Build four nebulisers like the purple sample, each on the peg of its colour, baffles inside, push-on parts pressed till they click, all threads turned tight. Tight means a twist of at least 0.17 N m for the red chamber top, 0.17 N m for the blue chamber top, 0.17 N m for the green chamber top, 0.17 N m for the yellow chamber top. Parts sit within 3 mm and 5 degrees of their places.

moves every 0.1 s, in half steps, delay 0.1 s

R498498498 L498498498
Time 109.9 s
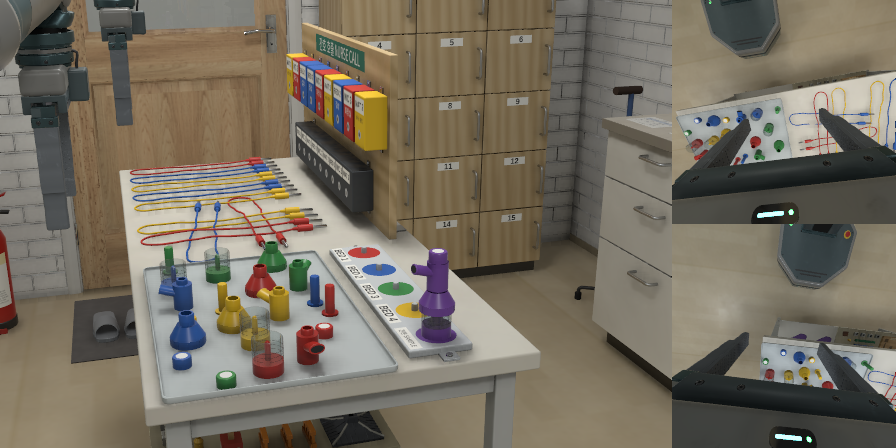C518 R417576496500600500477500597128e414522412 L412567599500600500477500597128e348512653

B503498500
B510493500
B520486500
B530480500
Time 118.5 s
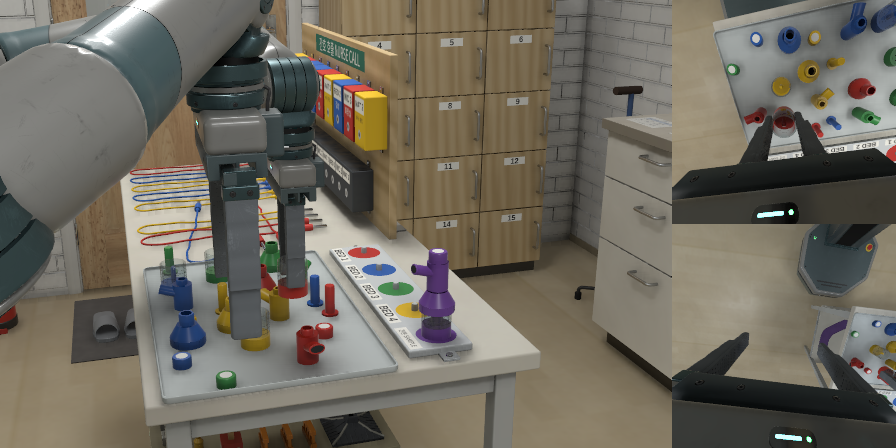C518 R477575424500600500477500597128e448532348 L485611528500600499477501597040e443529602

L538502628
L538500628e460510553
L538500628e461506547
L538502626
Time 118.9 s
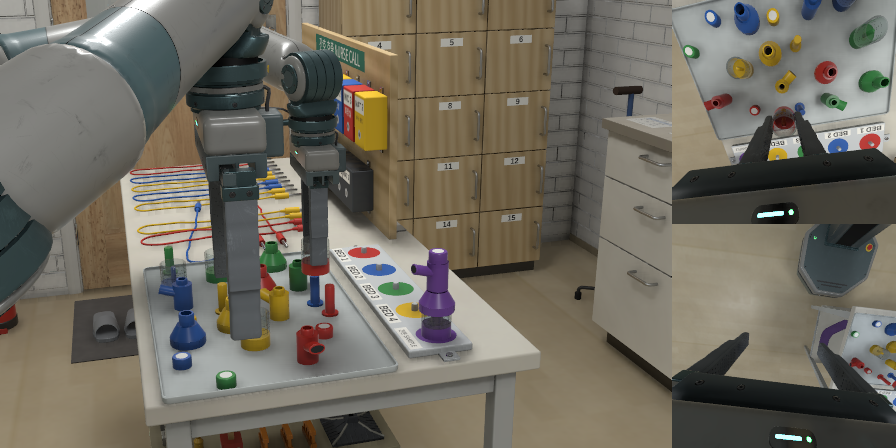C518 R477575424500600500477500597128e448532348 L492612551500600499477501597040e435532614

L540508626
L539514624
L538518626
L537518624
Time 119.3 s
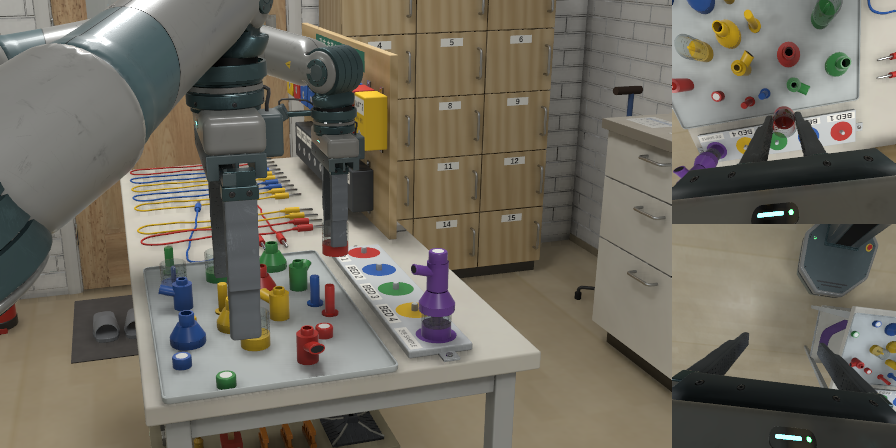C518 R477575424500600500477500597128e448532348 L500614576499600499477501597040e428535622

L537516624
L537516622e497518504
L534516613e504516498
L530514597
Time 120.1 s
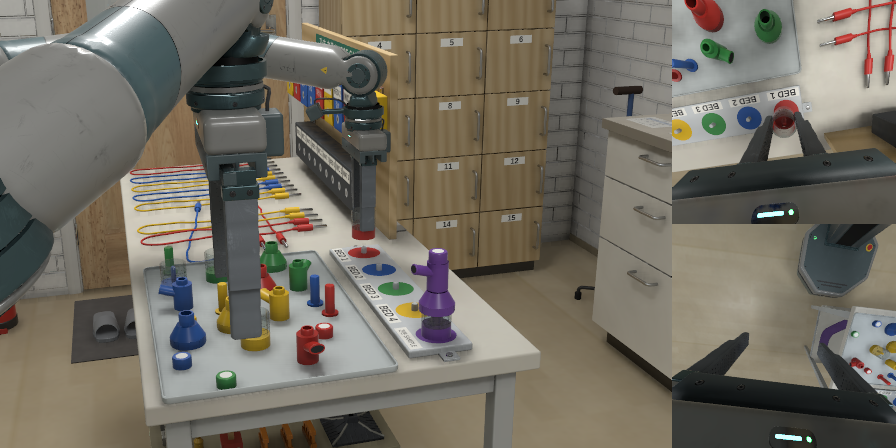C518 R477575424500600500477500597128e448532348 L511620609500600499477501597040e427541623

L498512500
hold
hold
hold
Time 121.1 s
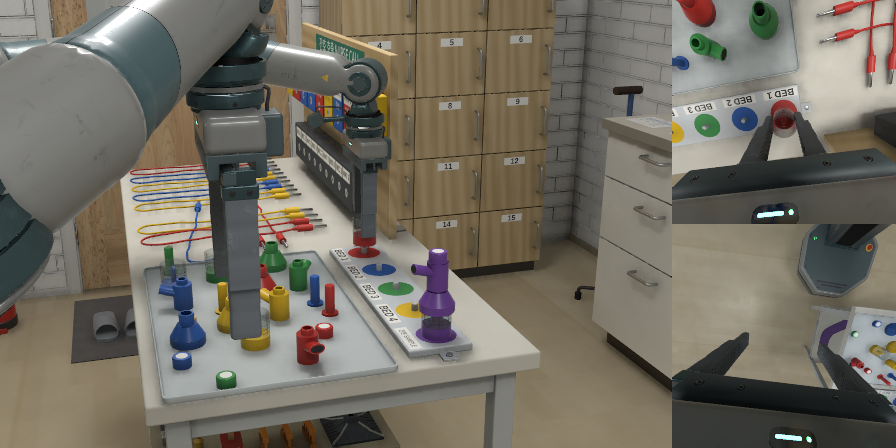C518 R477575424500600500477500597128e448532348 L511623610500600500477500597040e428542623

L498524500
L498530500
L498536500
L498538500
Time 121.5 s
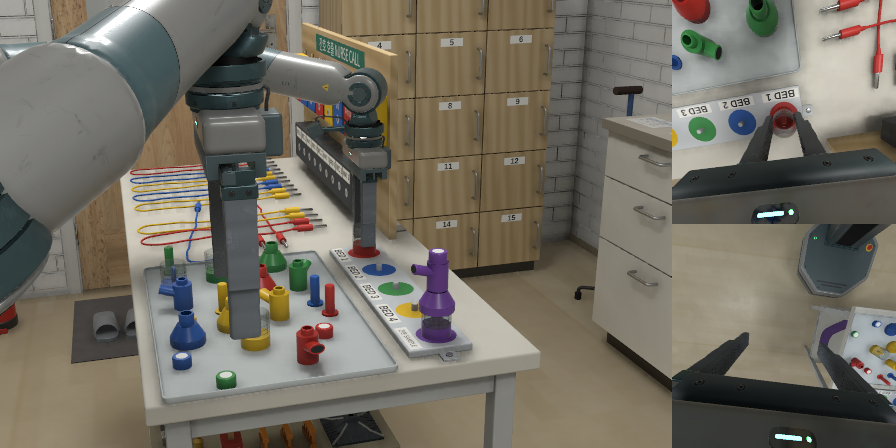C518 R477575424500600500477500597128e448532348 L511627610500600500477500597040e428545623

L500540500
L500542500
hold
L498542500500500500500
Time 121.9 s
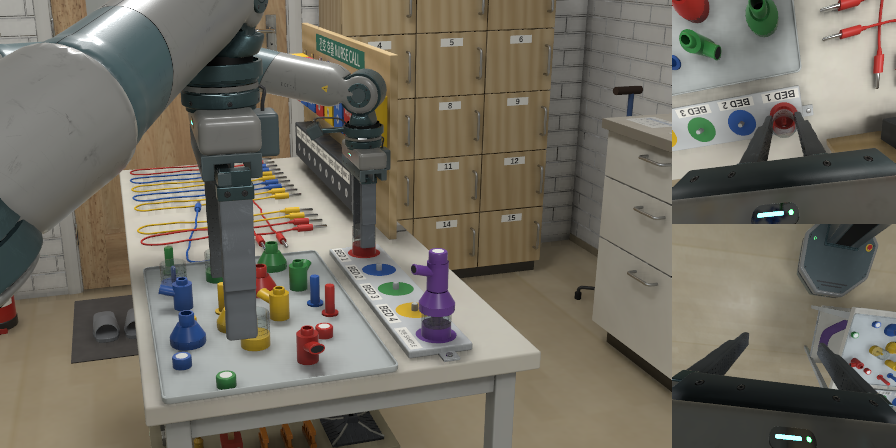C518 R477575424500600500477500597128e449532348 L511627610500600500477500597040e429546622

hold
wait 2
L500518500
L500500500
L500494500
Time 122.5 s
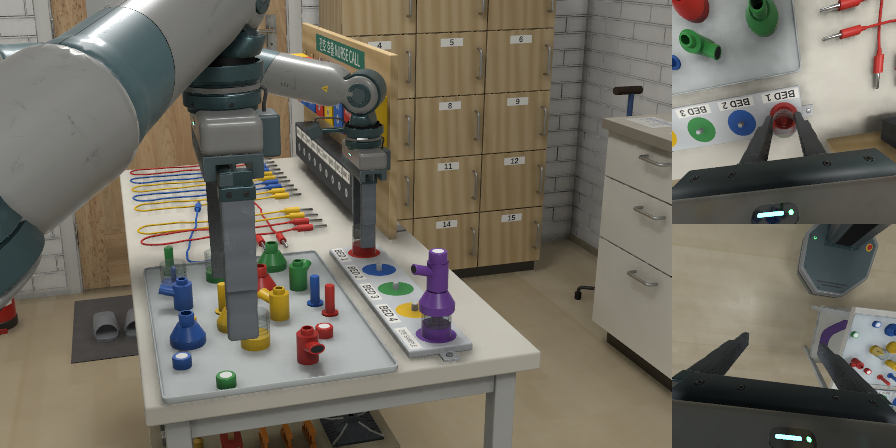C518 R477575424500600500477500597128e449532348 L511627610500600500477500597040e429546622

L500494500500500500511
hold
hold
hold
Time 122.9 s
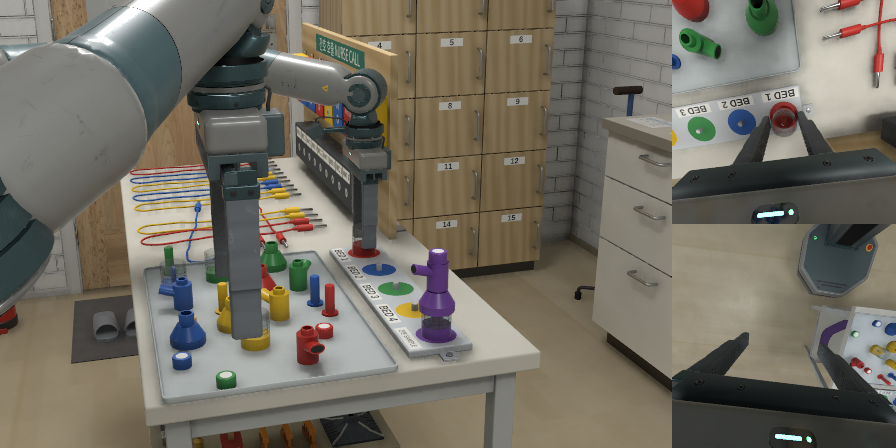C518 R478575424500600500477500597128e448532348 L512627610500600500477500597051e428545623

L496494500
L496486500
L496472500
L496448499
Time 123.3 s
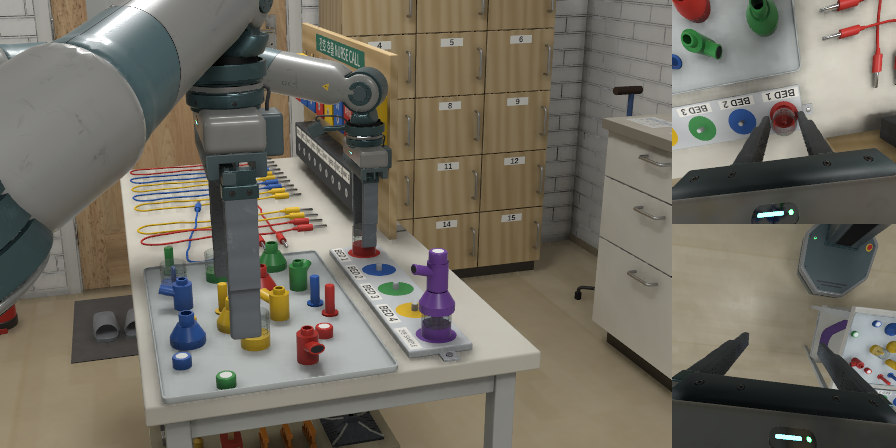C518 R477575424500600500477500597128e448532348 L511626610500600500477500597051e428544623

L491432495500500498505
L472438487
L451456478500500500500e467470526
L423478465e456476536
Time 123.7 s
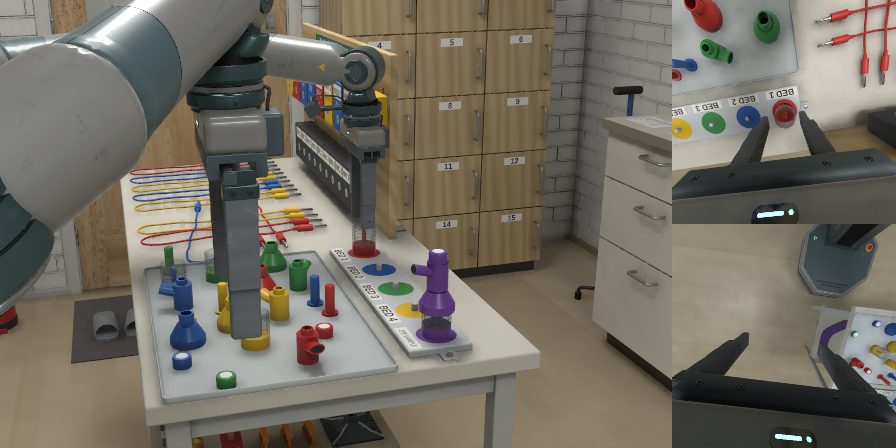C518 R477575424500600500477500597128e448532348 L509615609501600500477500597056e424538626

L402490456e439480546
L387498447
L380500444
L378500442
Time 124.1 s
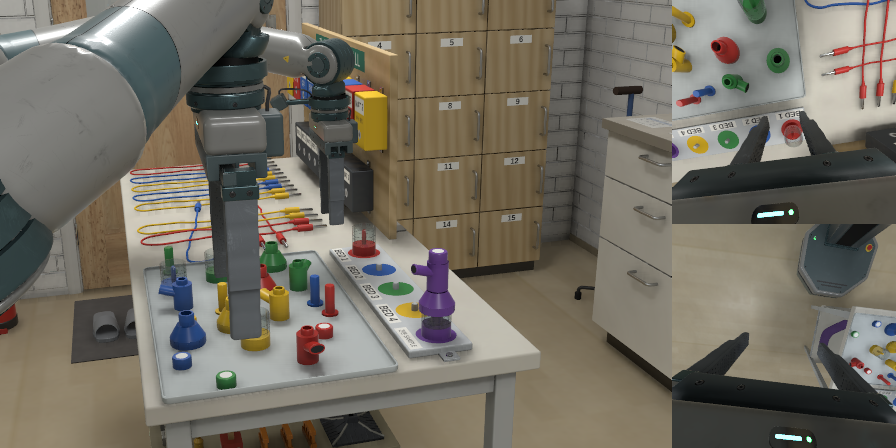C518 R477575424500600500477500597128e448532348 L495614602501600501477500597056e415535633

L378500442
L380500442e445498531
L380502442e453496524
L380502442
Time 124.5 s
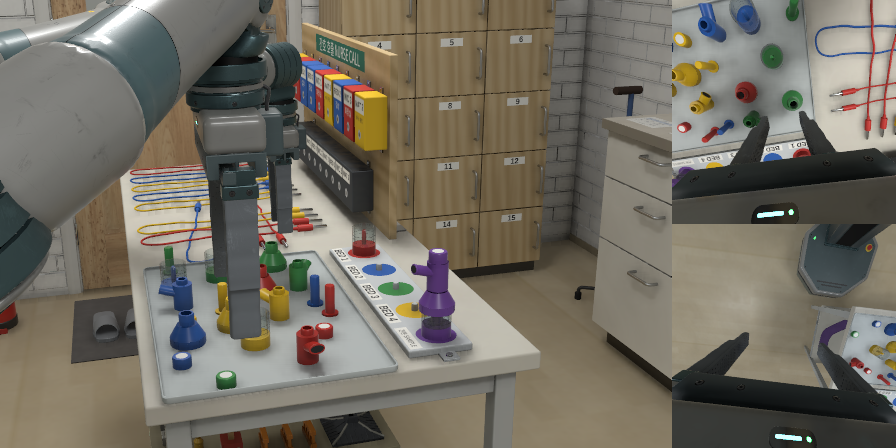C518 R477575424500600500477500597128e448532348 L471614591501600501477500597056e401534641

L378502442
L378500442
L380500444e467498514
L391500449
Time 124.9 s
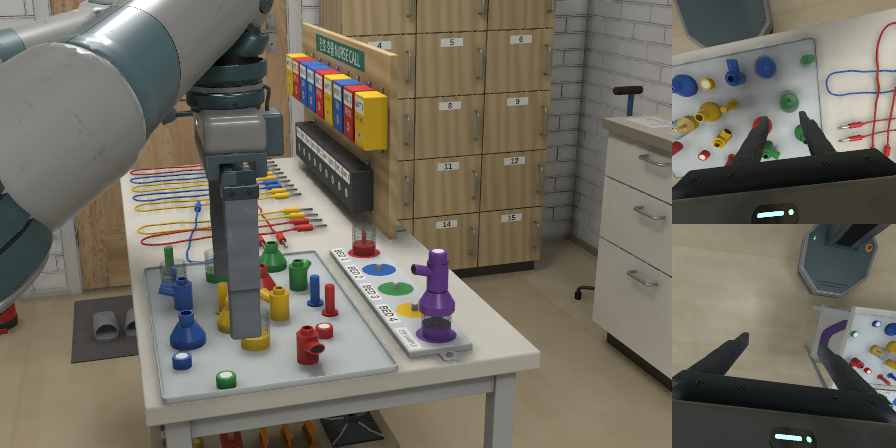C518 R477575424500600500477500597128e448532348 L452614582501600501477500597056e395535644

L406502455
L434504468
L459508479
L481514490
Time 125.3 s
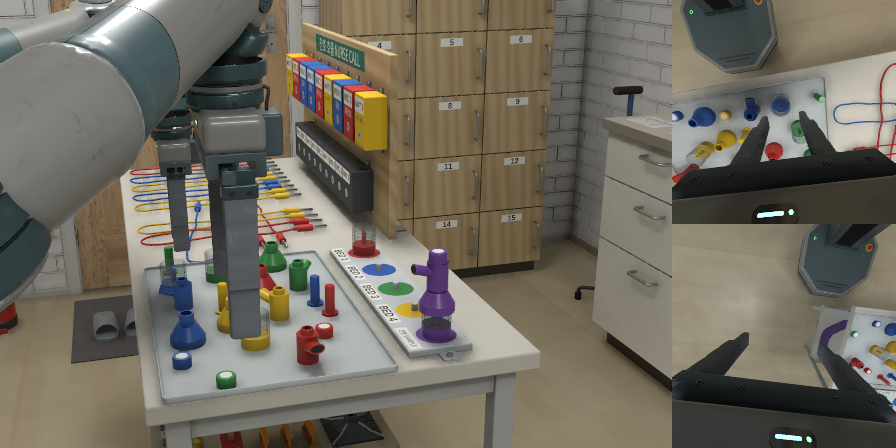C518 R477575424500600500477500597128e448532348 L435614574501600500477500597056e391535646

L489518495
L496514499
hold
hold
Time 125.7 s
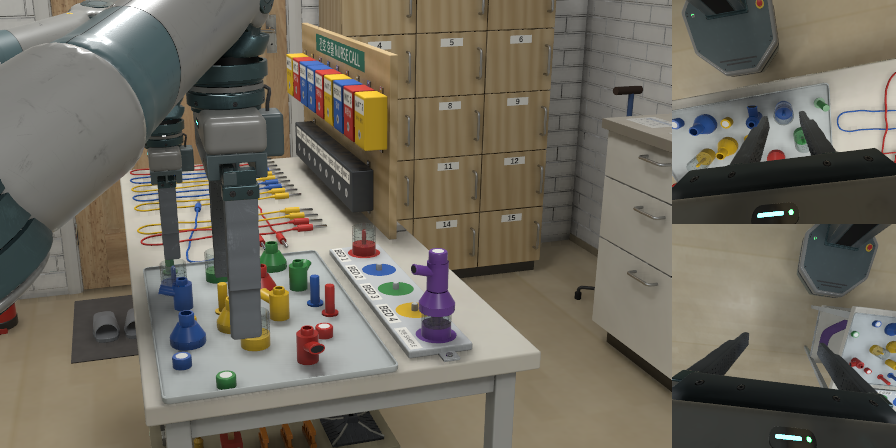C518 R477575424500600500477500597128e448532348 L433617573500600500477500597056e391536646

hold
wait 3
L500498498
hold
hold
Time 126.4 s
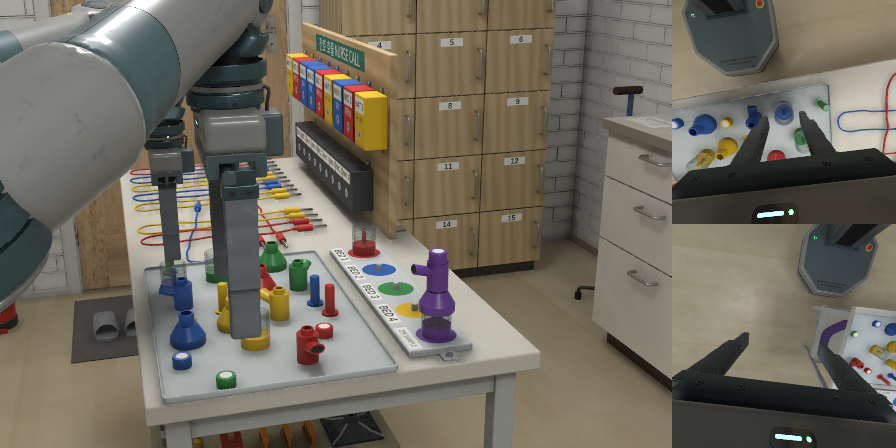C518 R477575424500600500477500597128e448532348 L433617573500600500477500597056e391537646

hold
L498510500
L496522500
L496542500
L498556500
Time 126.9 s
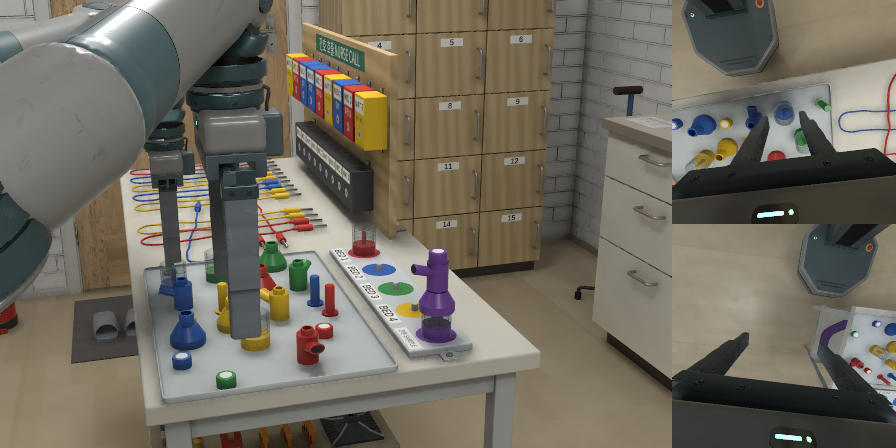C518 R477575424500600500477500597128e448532348 L433619572500600500477500597056e392537646

L498554500e512522497
L498540498e508516499
L498520500
hold
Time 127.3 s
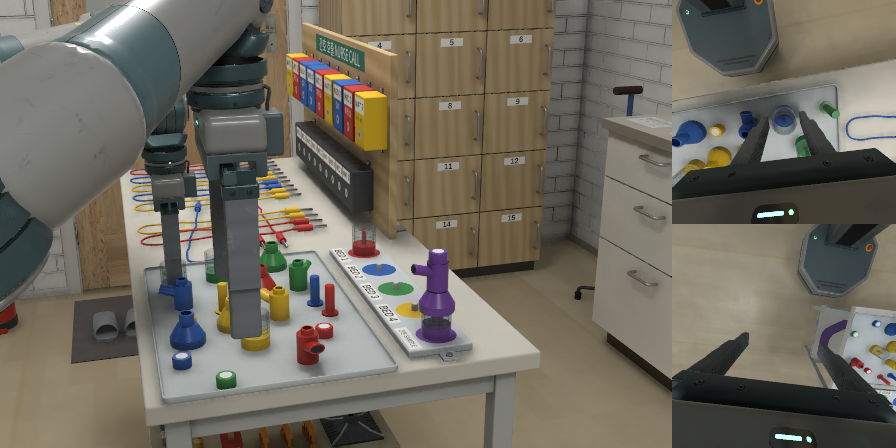C518 R477575424500600500477500597128e448532348 L433629572500600500477500597056e394542645

L498500500
L498498500500500500460
L498498498500500500460
L498498498500500500460
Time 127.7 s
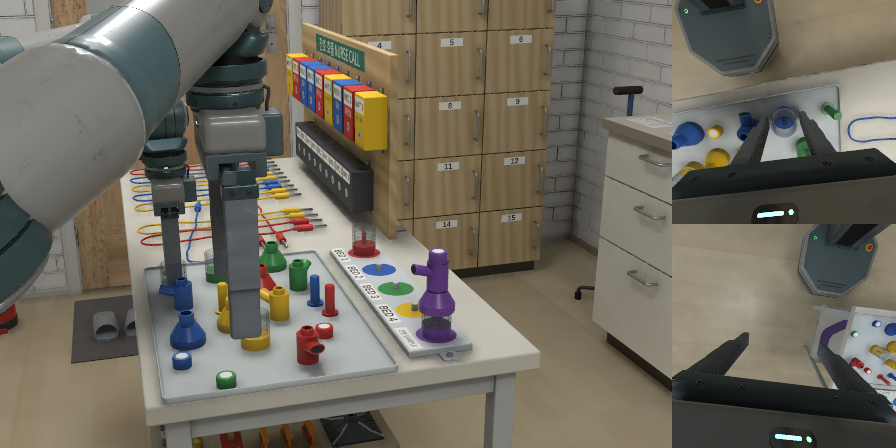C518 R477575424500600500477500597128e448532348 L433629573500600500477500597054e393542645

L498498500500500500490
L498496500500500500490
L498486500500500500490
L502468502
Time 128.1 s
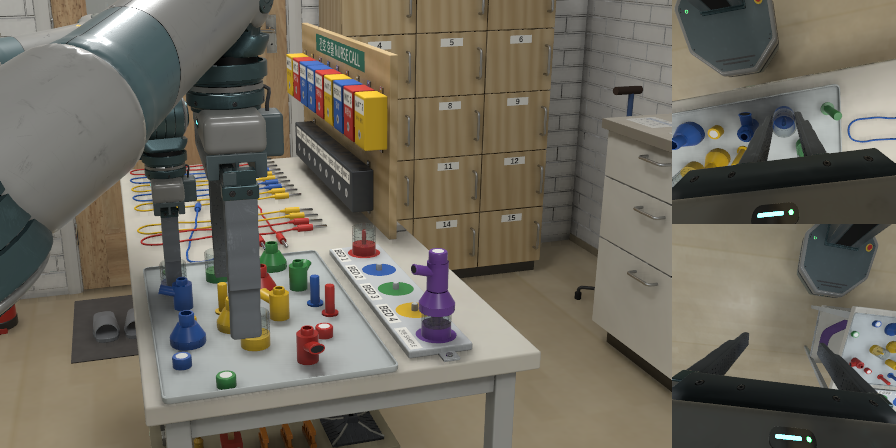C518 R477575424500600500477500597128e448532348 L433629572500600500477500597041e393542645

L519440504
L539416507
L568414514e519450488
L593430519
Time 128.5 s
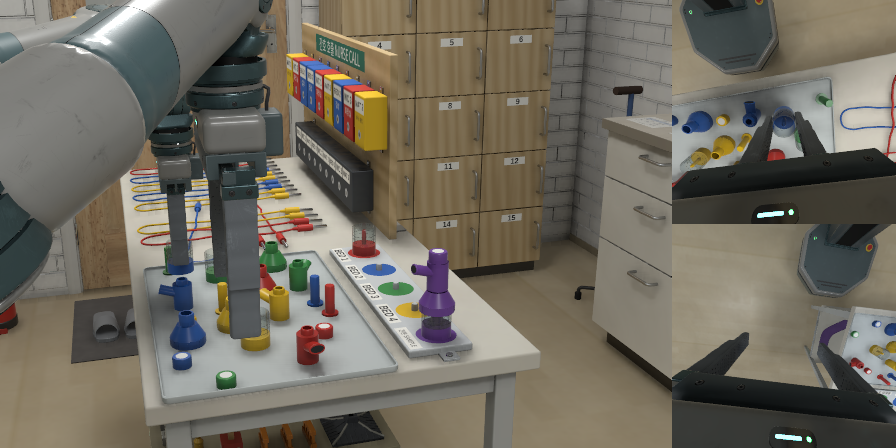C518 R477575424500600500477500597128e448532348 L437618573500600500477500597041e393538645

L612458523
L624480523
L628496525e566498466
L630500526e566496464
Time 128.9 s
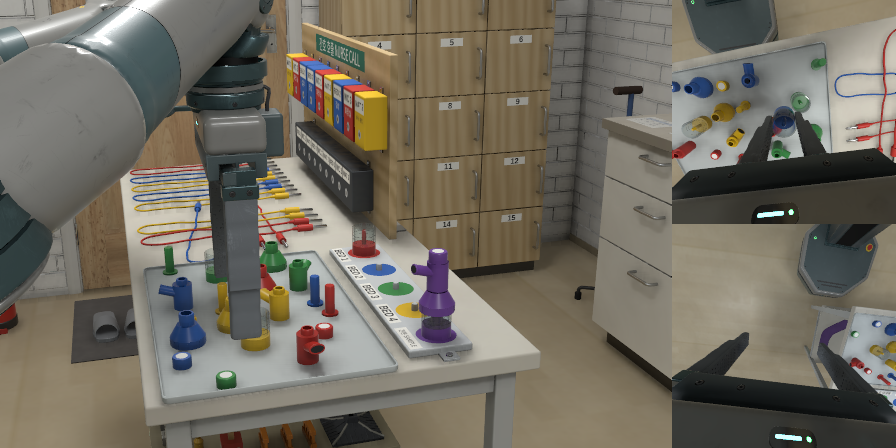C518 R477575424500600500477500597128e448532348 L457611577499600500477500597041e400533641

L630502528
L630504528
L630508526
L628514527
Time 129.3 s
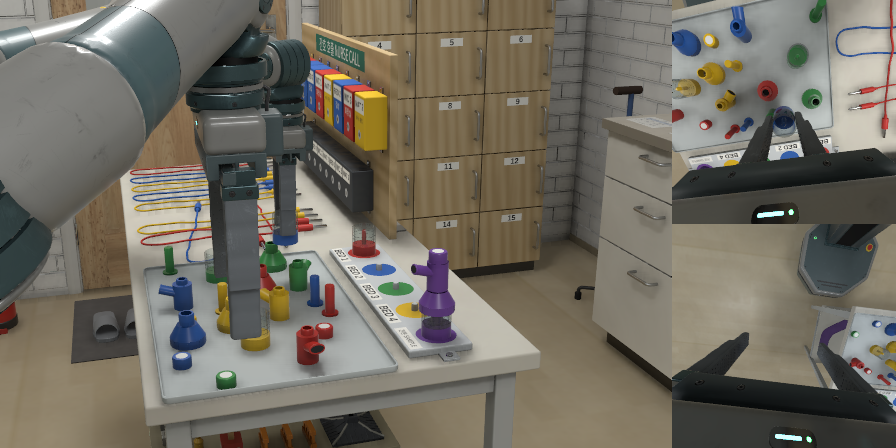C518 R477575424500600500477500597128e448532348 L484612582499600499477500597041e416533632

L628522527e579520438
L626528527e580524432
L616530524e574524430
L599526520
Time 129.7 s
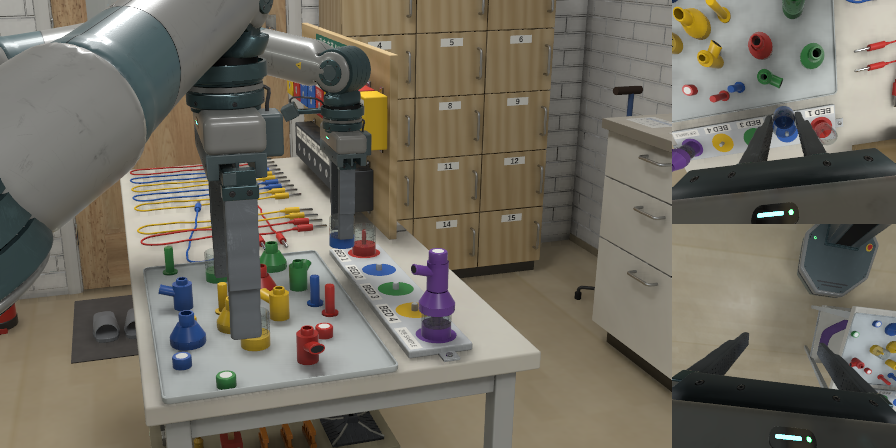C518 R477575424500600500477500597128e448532348 L504615586499600499477501597041e426536624

L570524515
L544522511
L519522506
L506520503
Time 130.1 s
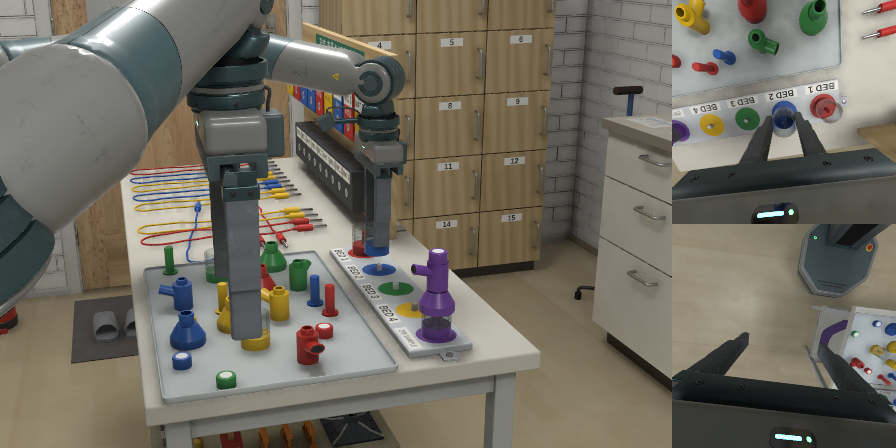C518 R477575424500600500477500597128e448532348 L517620589499600500477500597041e435540614

L500514502
hold
hold
L496498500
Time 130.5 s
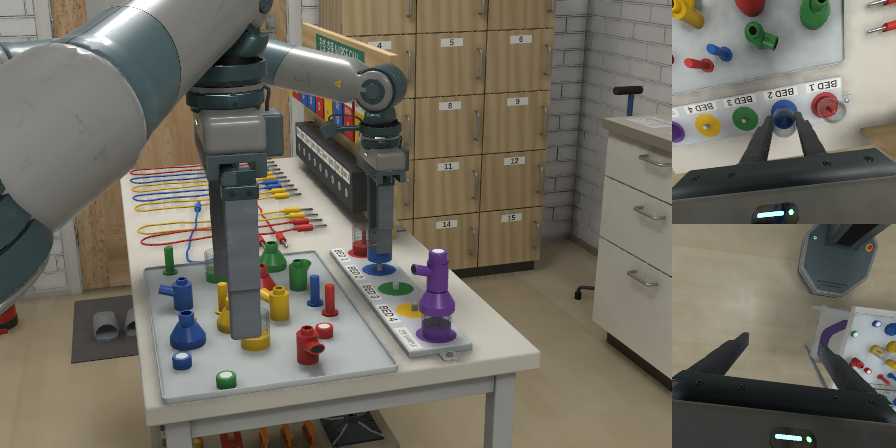C518 R477575424500600500477500597128e448532348 L517622589500600500477500597041e436542613

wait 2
L496504500
L496510500
L496516500
L498520500
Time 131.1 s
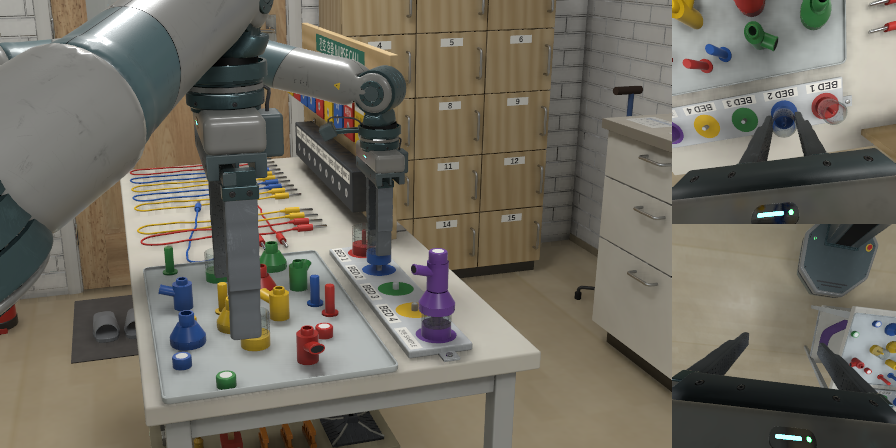C518 R477575424500600500477500597128e448532348 L517623589500600500477500597041e436542613

L498526500
L498532500
L498536500
L498540500
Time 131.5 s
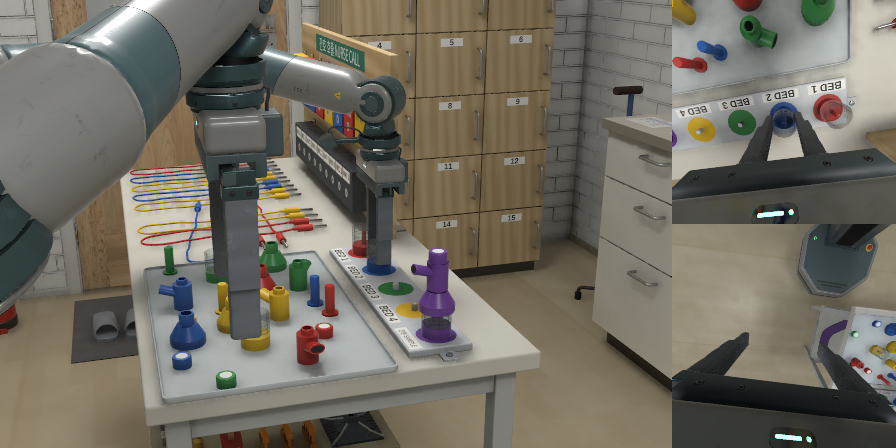C518 R477575424500600500477500597128e448532348 L517627589500600500477500597041e436544613

L496542500
hold
L496540500
hold
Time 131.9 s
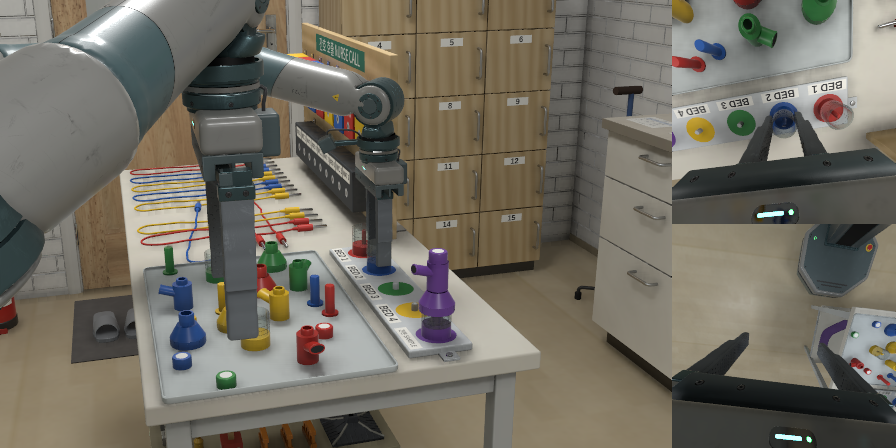C518 R477575424500600500477500597128e448532348 L517628589501600500477500597041e437545613

hold
L496516500
L496498500
L496494500
L496494499498500502510
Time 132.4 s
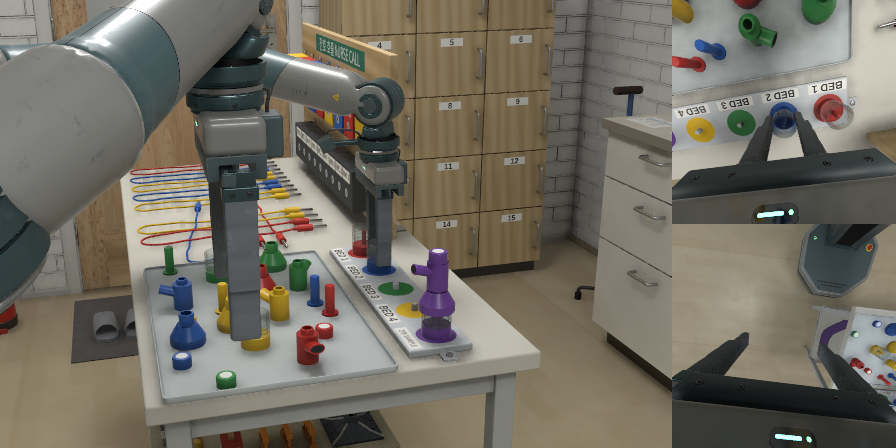C518 R478576424500600500477500597128e449532348 L517628589501600500477500597041e436545613

hold
hold
hold
L496496500
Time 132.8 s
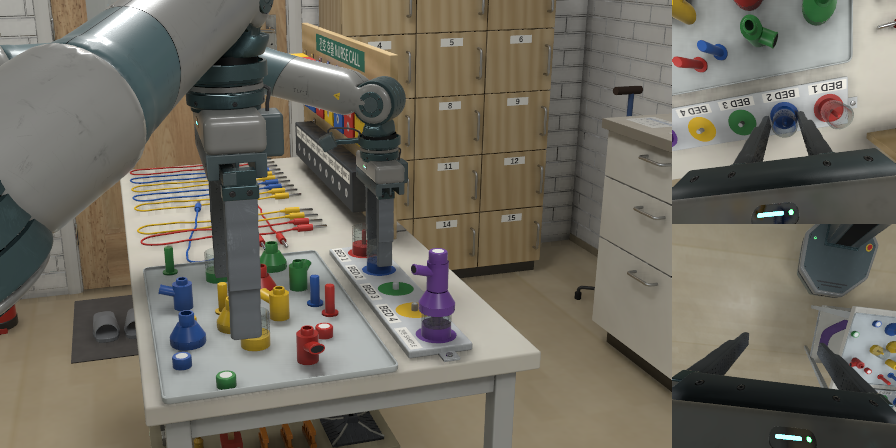C518 R477575424500600500477500597128e448532348 L517627589500600500477500597051e436545614

L498486502
L498472502
L498450500
L494434499500500500505
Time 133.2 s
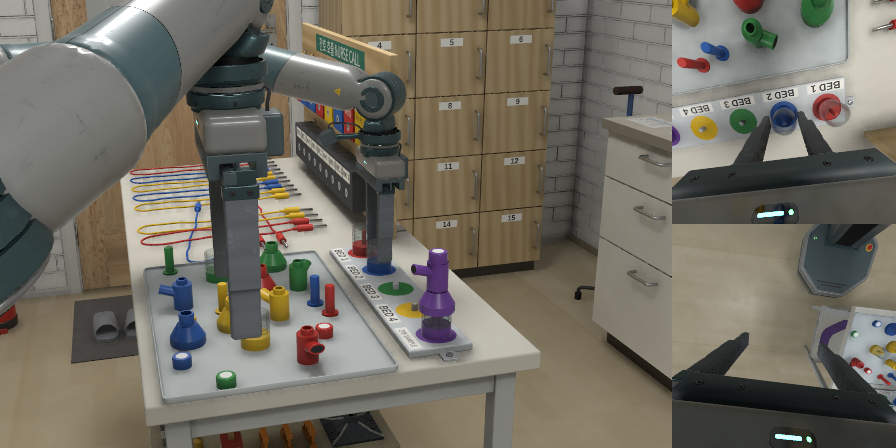C518 R477575424500600500477500597128e448532348 L517625589500600500477500597051e436544614

L480436498
L462450499
L433472498
L407486499500500500500e443480557
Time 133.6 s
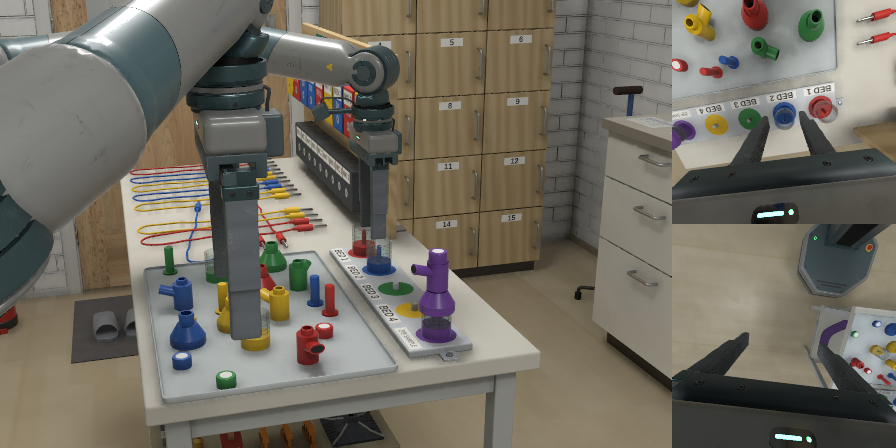C518 R477575424500600500477500597128e448532348 L513614588500600500477500597056e434538616

L387496498e431484565
L376500495e423488566
L372500494
L372502494
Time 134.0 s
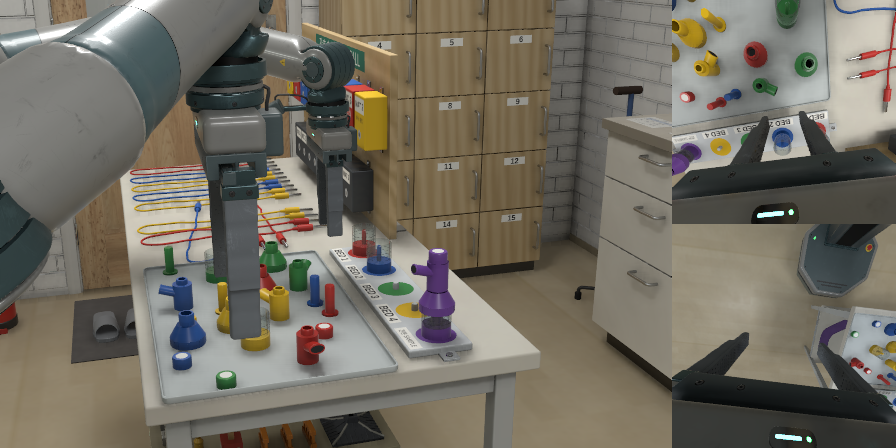C518 R477575424500600500477500597128e448532348 L494614588501600500477500597056e421535628

L372502494
L370502494
L370502494e419500546
L374500493e421500542
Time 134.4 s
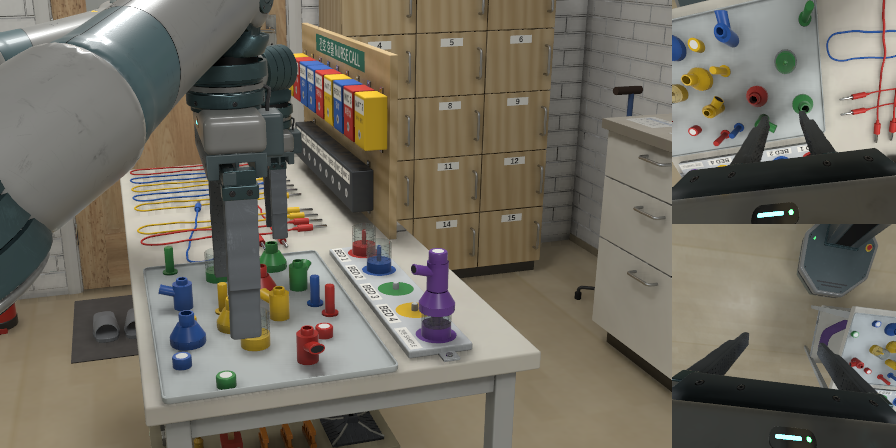C518 R477575424500600500477500597128e448532348 L471614587501600500477500597056e406535638

L386500492e431502533
L405502494e441506527
L433506496
L457510497
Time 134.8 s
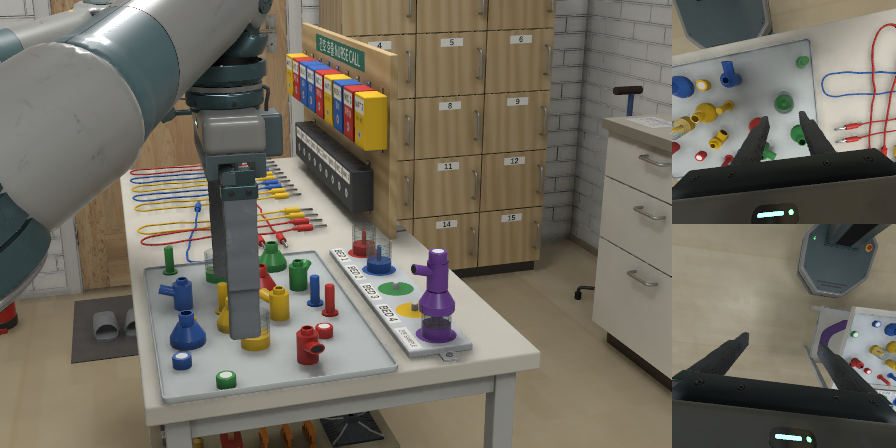C518 R477575424500600500477500597128e448532348 L452614586501600500477500597056e393535645

L480514498
L492516499
L496512500
hold
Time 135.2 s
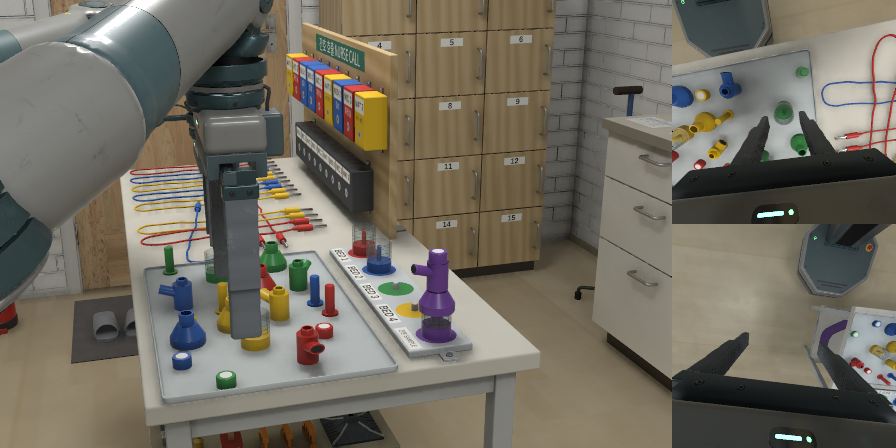C518 R477575424500600500477500597128e448532348 L449617586500600500477500597056e390536646

L498500500
hold
hold
L500508498
L500522498
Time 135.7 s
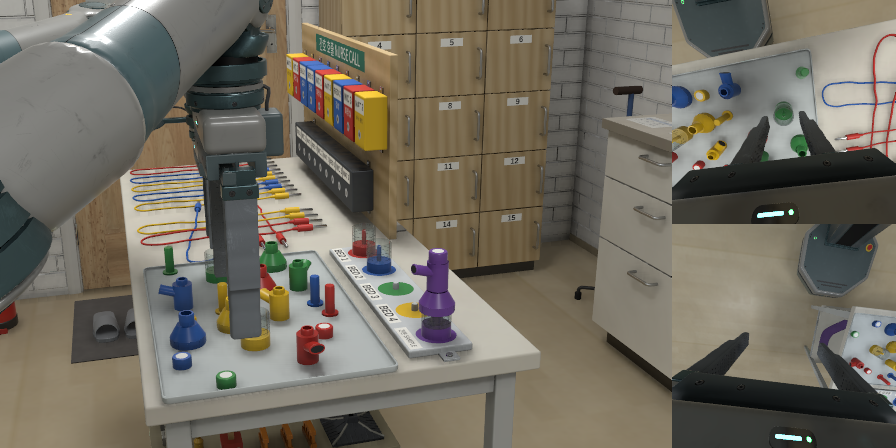C518 R477575424500600500477500597128e448532348 L449617586500600500477500597056e390537646

L500542498
L498556498
L498552500
L498540500
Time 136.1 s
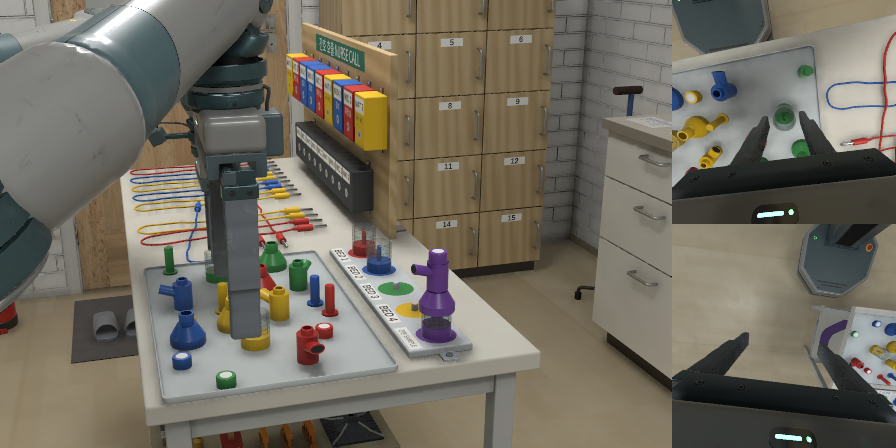C518 R477575424500600500477500597128e448532348 L449625585500600500477500597056e391540646

L500520500
hold
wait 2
L498498500500500498460
L498498500500500500460
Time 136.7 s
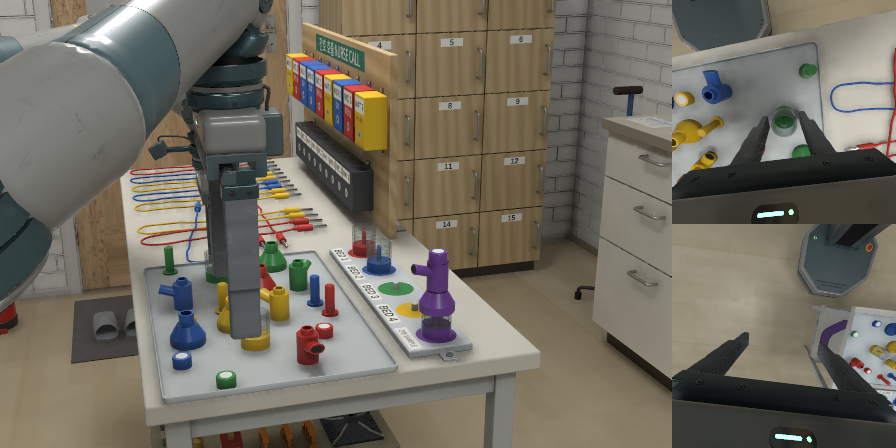C518 R477575424500600500477500597128e448532348 L449629585500600500477500597056e392543646

L498498500500500500460
L498498500500500500490
L498492500502500500490
L498478498500500500490e504484498
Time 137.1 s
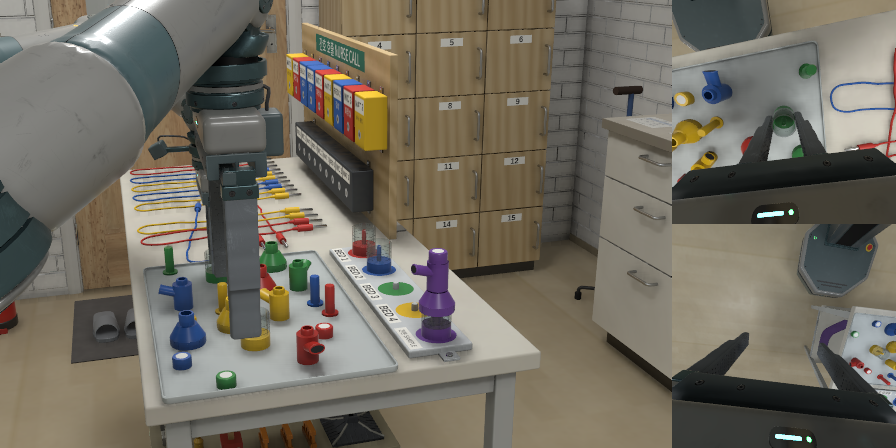C518 R477575424500600500477500597128e448532348 L449629585500600500477500597041e392543646

L510458497
L529440492
L559434485
L586438477
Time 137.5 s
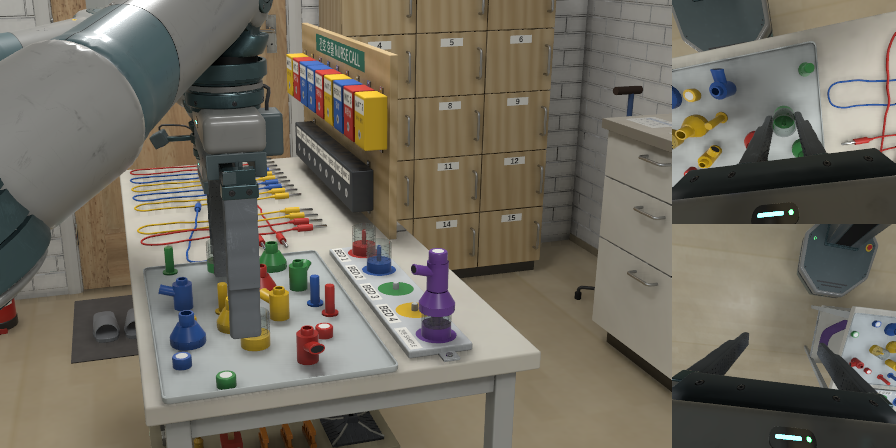C518 R477575424500600500477500597128e448531348 L452622585500600500477500597041e395538644

L609448472
L621458469e598472442
L625468468502500498500
L627482468
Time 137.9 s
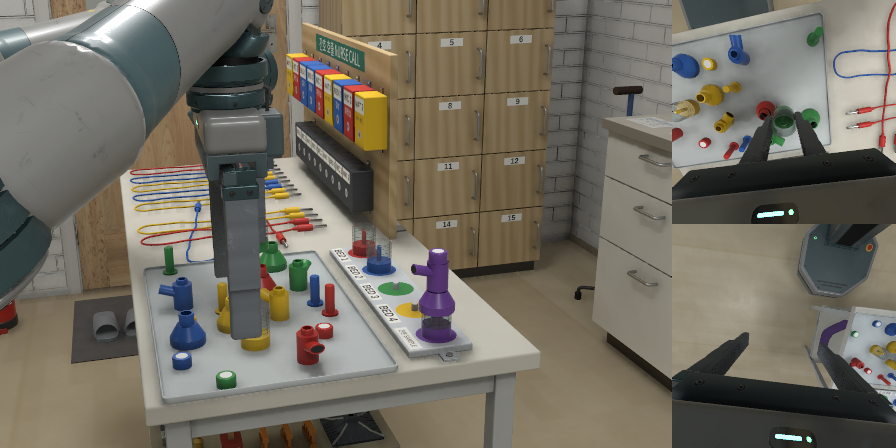C518 R477575424500600500477500597128e448531348 L469614581499600499477500597041e407534638

L629494468
L631508470
L629518470
L629524470e591522408
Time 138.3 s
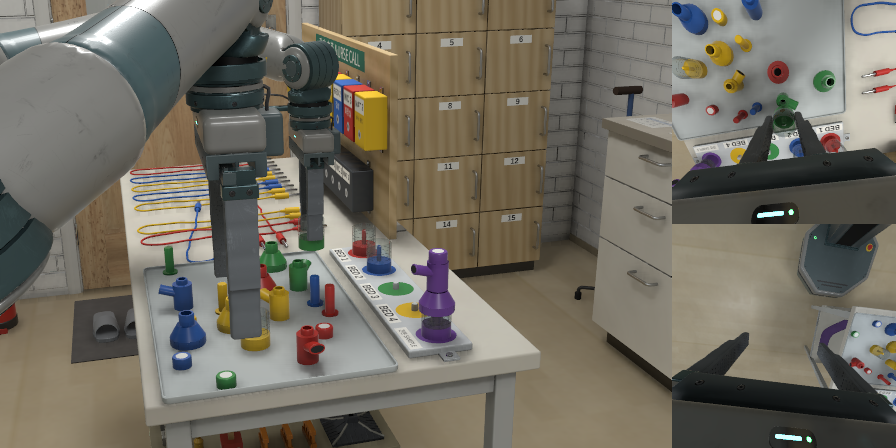C518 R477575424500600500477500597128e448532348 L495612574499600500477500597041e429534621

L621528471e585524405
L612528474
L588526481
L561524488
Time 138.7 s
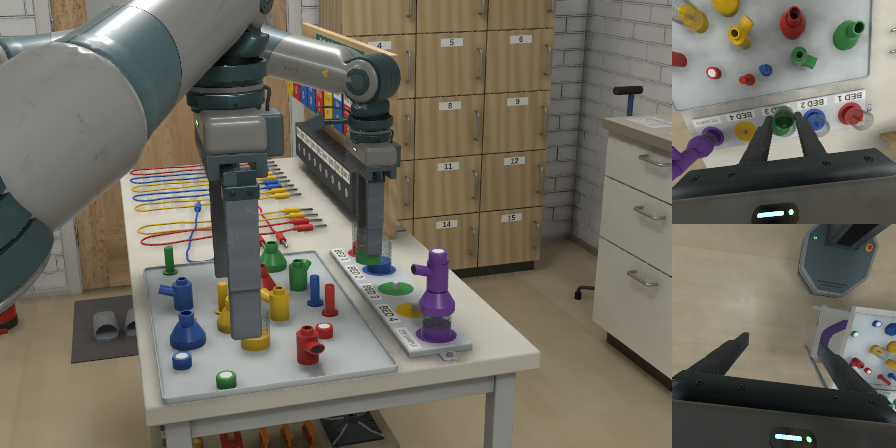C518 R477575424500600500477500597128e448531348 L514616569499600500477500597041e440537608

L532522494
L512522499
L502516502
L498510502
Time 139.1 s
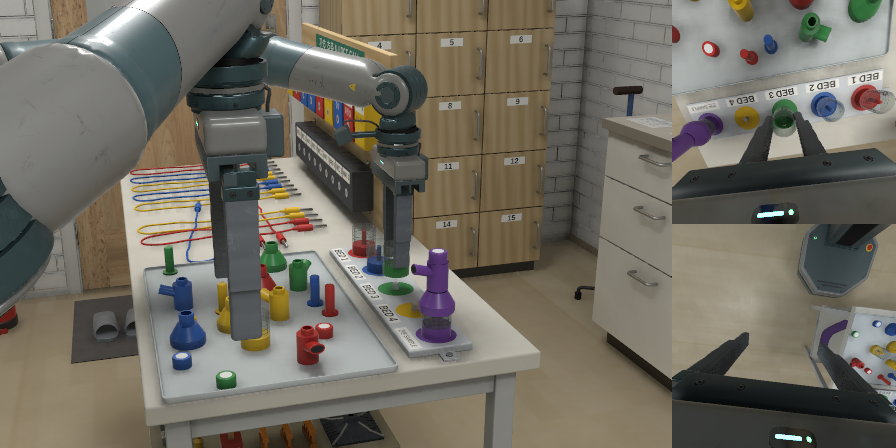C518 R477575424500600500477500597128e448531348 L523621567500600500477500597041e445541601

hold
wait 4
L496498502
hold
L496498502
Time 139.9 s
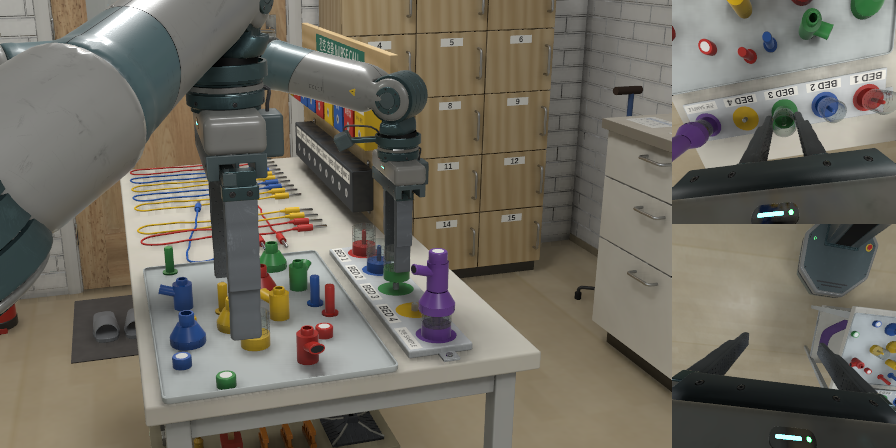C518 R477575424500600500477500597128e448532348 L523622567500600500477500597041e445542601

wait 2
L496504502
L494510503498500500500
L494518503
L496520500
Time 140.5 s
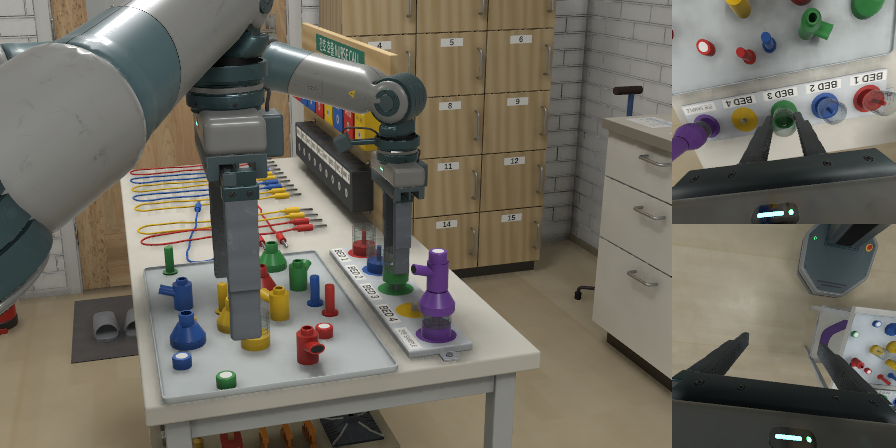C518 R477575424500600500477500597128e448532348 L523623568500600500477500597041e445542601

L498526500
L498532500
L496538500
L496540500
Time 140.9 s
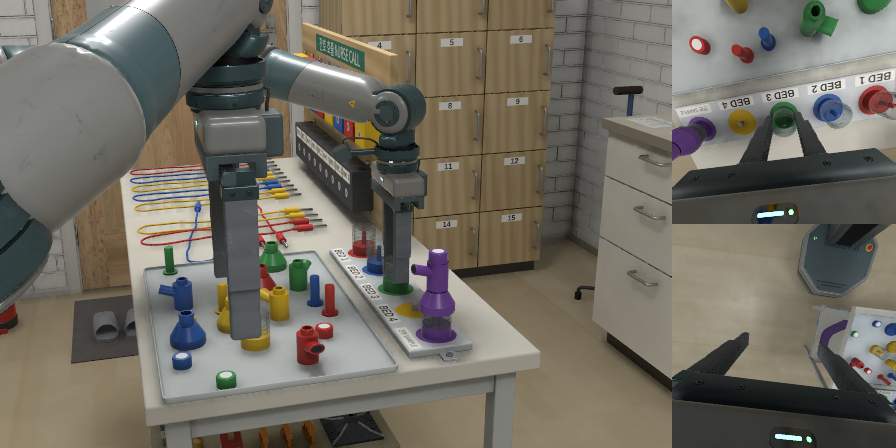C518 R477575424500600500477500597128e448531348 L523627568500600500477500597040e445545601

L496544500
hold
hold
hold
